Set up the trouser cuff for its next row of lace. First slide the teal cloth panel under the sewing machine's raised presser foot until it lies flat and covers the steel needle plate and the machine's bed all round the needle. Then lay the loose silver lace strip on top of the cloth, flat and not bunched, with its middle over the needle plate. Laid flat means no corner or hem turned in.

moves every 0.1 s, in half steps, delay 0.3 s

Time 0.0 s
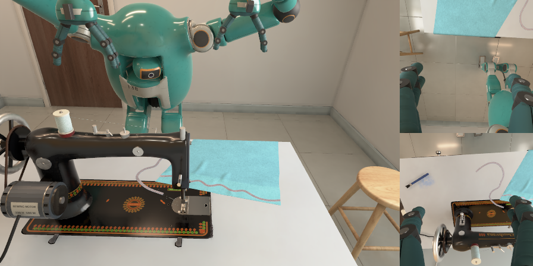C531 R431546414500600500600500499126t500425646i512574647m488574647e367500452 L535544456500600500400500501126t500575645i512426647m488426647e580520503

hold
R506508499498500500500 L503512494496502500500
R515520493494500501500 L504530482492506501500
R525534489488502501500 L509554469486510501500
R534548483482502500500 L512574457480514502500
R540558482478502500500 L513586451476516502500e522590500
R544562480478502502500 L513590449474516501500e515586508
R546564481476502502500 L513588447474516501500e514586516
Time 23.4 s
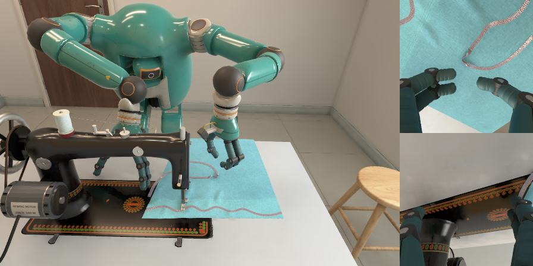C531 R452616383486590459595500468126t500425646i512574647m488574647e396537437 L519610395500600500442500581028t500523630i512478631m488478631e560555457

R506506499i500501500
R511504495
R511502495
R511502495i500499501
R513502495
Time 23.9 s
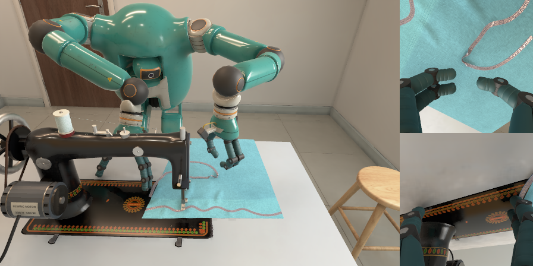C531 R453617383487590458595499468126t500425646i512575646m488574647e397538437 L519610395500600500442500581028t500523630i512478631m488478631e560555457

R511502495i500498501
R509502495
hold
hold
Ri500499500
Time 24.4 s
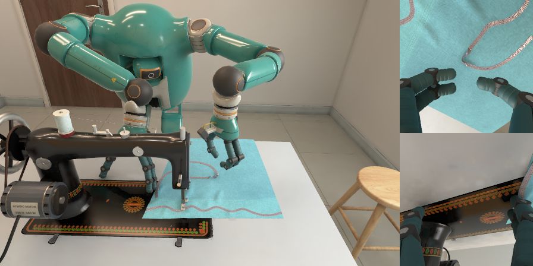C531 R456617382487590458595499468126t500425646i512575647m488574647e400539438 L519610395500600500442500581028t500523630i512478631m488478630e560555457

hold
Lt500504500i500496500m500496500
R498496502500498500500 L502500496496492500500t500512502i500488502m500488503
R494490503500494500500 L507500493494484501500t500514508i500480514m500480514
R492484503500492502500 L511500491490478503500t500522515i500480514m500480514
R491484505502492502500 L511498489487472505500t500526513i500474511m500474511
R495484510502492500500i500501500 L513498487485468507500t500528507i500478504m500478504
R494482516500490500500 L514500485485466507500t500523502i500478502m500478502
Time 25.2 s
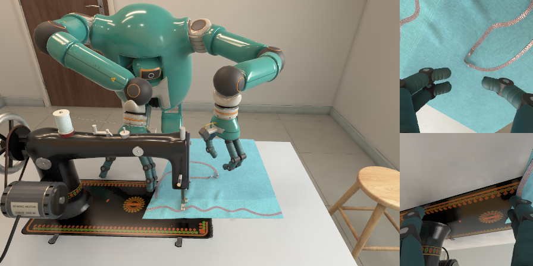C531 R456616382488590458595499470126t500425646i512574647m488574647e399538438 L519610394500600498437502578049t500533633i512467636m488467636e560555458

R494478521500488500500 L514500485485466505500t500514500
R493476527502486500500 L513498487485466505500i500490500m500490500
R495474534502484500500i500499500 L513500487485466505500t500505499i500494499m500494499
R496474536502482500500 L514500485485466505500t500504499i500497499
R498478538502482500500e475468506 L513500487485466505500
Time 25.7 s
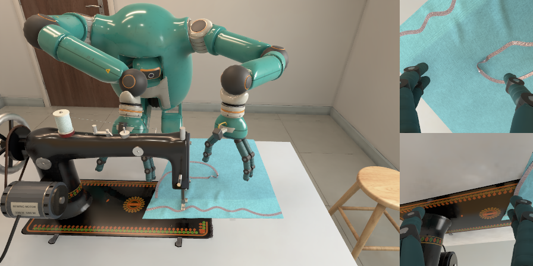C531 R454611386491590457598500479126t500425645i512575647m488574647e394534438 L523610390498599484417507556121t500570646i512432647m488432647e565556462

R500482540502482500500e479474504 L513500487485468505500t500501500
R502482542502482500500e479476506 L514500485485468505500
R504484543502482500500e481484504 L514502485485466505500
R505484545502482500500e485484505 L512500485485466505500
R503484545502482500500 L511500487485468505500
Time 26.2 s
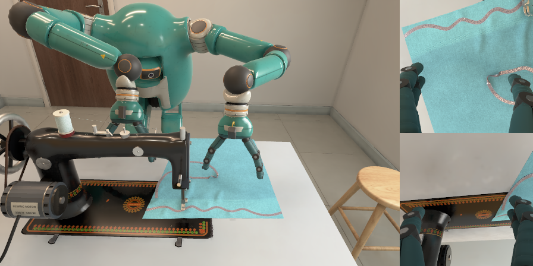C531 R454604396498591458600500496126t500425645i512574647m488574647e386527439 L527610386501596470404509526126t500575645i512426646m488426646e568556466

R504486541502482500500 L511502487485468505500
R504486537500484500500 L508502485485468505500
R503488532500486500500 L500510480490476503500
R501490526502488500500 L494516475494486501500
R502494520502492500500 L487522472
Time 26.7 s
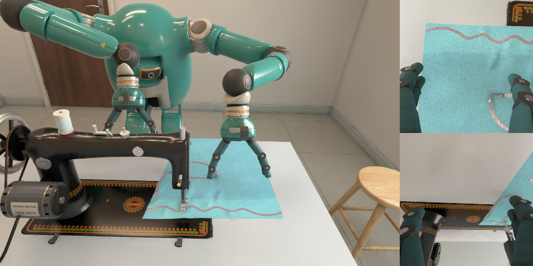C531 R455600407505591459599500513126t500425645i512574647m488574647e381522440 L530610382508591459400506494126t500575645i512426646m488426646e569557467

R503496514500494502500 L483524474498498500500
R501496506 L488516485
hold
R500500502
hold
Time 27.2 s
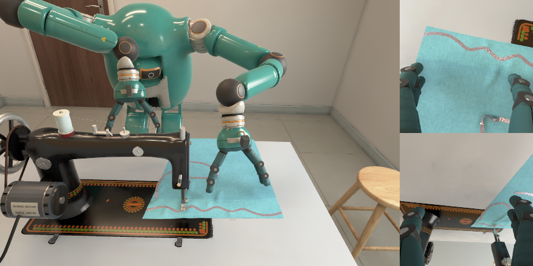C531 R456598414509591460597500523126t500425645i512574647m488574647e379520441 L528614375512589455402503481126t500575645i512426646m488426646e564562463

hold
L500506500
L500510500
L500512500
L500512500
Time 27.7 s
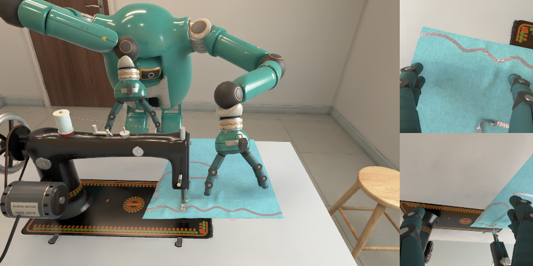C531 R456598415509591460597501523126t500425645i512574647m488574647e379520441 L528615375512588455402503481126t500575645i512426646m488426646e564562463

L500512500
L500510500
L500508500
hold
hold
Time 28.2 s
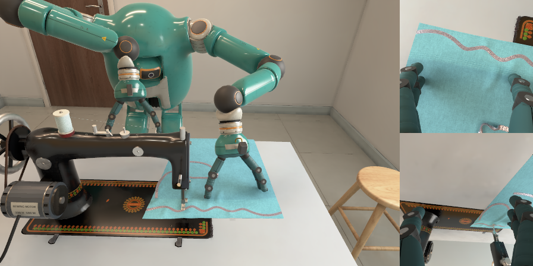C531 R456598415509591460597501523126t500425645i512574647m488574647e379520441 L528618375512588455402503481126t500575645i512426646m488426646e563564463

Lm500501501
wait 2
L500506496
L499506490502498500500
L498506482m500502501
L498506476500498500500m500503501
L497504474500498500500t500499501
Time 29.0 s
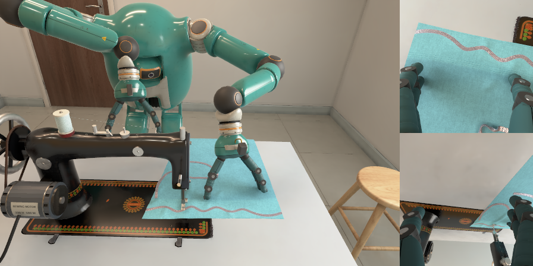C531 R456598415509591460597501523126t500425645i512574647m488574647e379520441 L527618374512588455402503481126t500576645i512426646m488425646e563564462

L495504471500498500500m500504501
L495504467500498500500
L495504467500496500500m500503501
L496504465t500498500
L496504465500498500500
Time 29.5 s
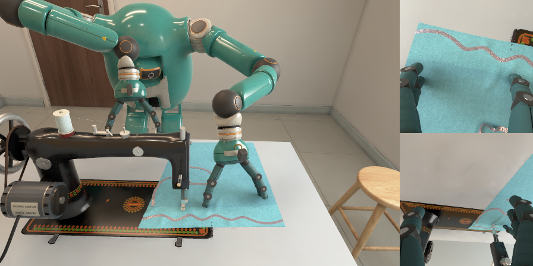C531 R456598415509591460597501523126t500425645i512574647m488574647e380520441 L526618367512589455402503479126t500576646i512426646m488426646e558565458

L493504467500496500500
L493504467
L495504469500498500500
L497504472500498500500
L497504474500498500500t500500501
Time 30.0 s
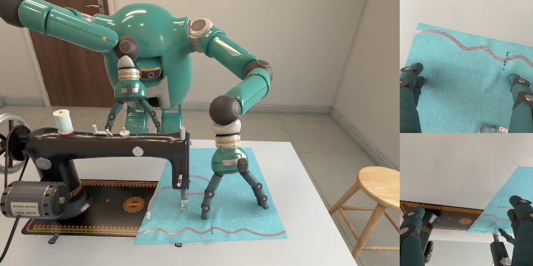C531 R456598415509591460597501523126t500425645i512574647m488574647e380520441 L525618359514589456403503476126t500574645i512426646m488426646e551565452

L496504478
L495504485500498500500
L499506492
L500506498t500499500
hold
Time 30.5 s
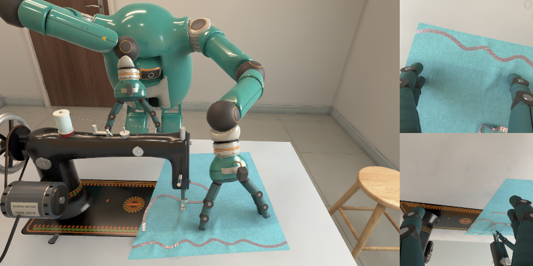C531 R456598415509591460597501523126t500425645i512574647m488574647e380520441 L524618352515589456403503475126t500575646i512426646m488426646e543565447

hold
L506482501
L513462507500500500500t500499500
L528446523m500500501
R500500500 L542444544t500501500m500499500
L550446563t500501500m500498499
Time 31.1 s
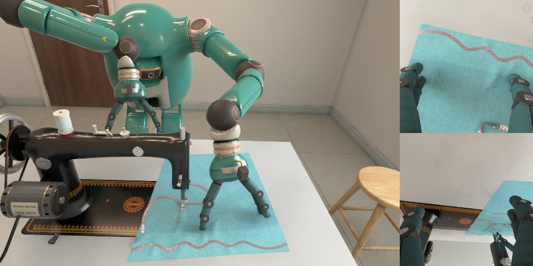C531 R456598414509591460597501523126t500425645i512574647m488574647e379520441 L524616352515589456404503474126t500575646i512426646m488428647e542564447

L550450578m500499499
L545454589
L541460595
L537466594
L533468588
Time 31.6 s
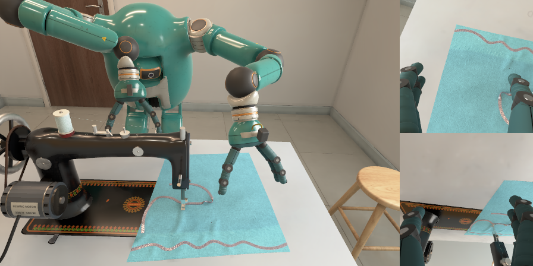C531 R456598414509591460597501523126t500425645i512574647m488574647e379520441 L536601367515588455404503474126t500575646i512426646m488426647e559557457

L527474571
L519482548
L509492525
hold
hold
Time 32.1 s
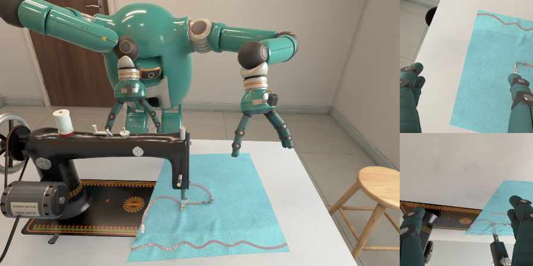C531 R456598415509591460597501523126t500425645i512574647m488574647e379520441 L545592389515588455404503474126t500575646i512426646m488426646e576547477

hold
hold
hold
hold
hold
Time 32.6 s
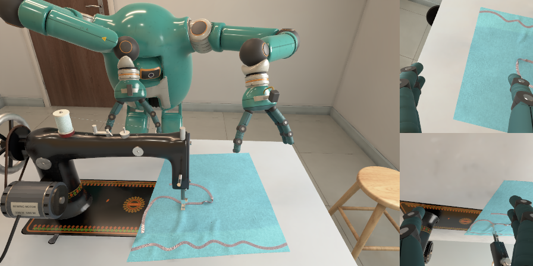C531 R456598414509591460597501523126t500425645i512574647m488574647e380520441 L545592391515588456404503474126t500575646i512426646m488426646e577545480

hold
hold
hold
hold
hold
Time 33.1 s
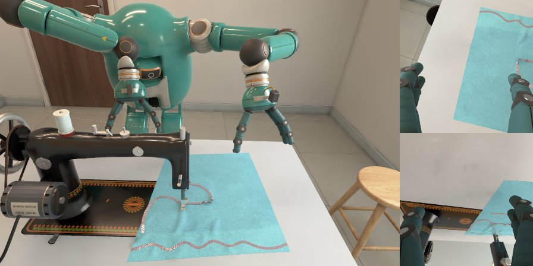C531 R456598414509591460597501523126t500425645i512574647m488574647e380520441 L545592391515589456404503474126t500575646i512426646m488426646e577545480

done
